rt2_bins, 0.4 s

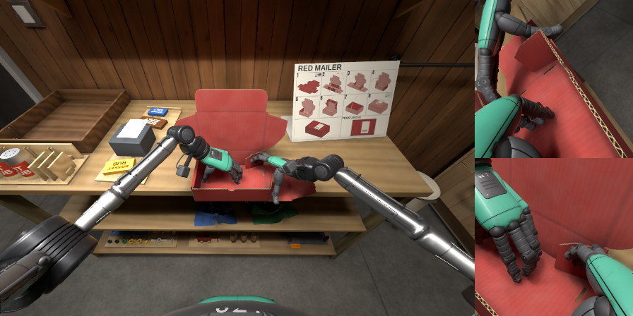R 459 -81 896, -12 46 -88, 93 35 6, 96, tips 15 -36 106, 21 130 107, 4 130 109, -13 131 104, -31 125 83. L 480 55 879, 6 4 -100, -1 100 4, 96, tips 15 11 123, 21 -104 125, 4 -105 125, -13 -105 122, -28 -103 103. Base. Head 0 45. Camera 96 1 1402, 68 0 -73, 0 -100 0

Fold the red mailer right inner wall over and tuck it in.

0 113 93 129 128 125 147 0 128 128 128 128 128 128 128 128 128 128 128 128 128 128 128 128 128 128 128 128 128 0 128 128 128 128 128 128 128 129 128 128 128 128 128 128 128 128 128 128 128 128
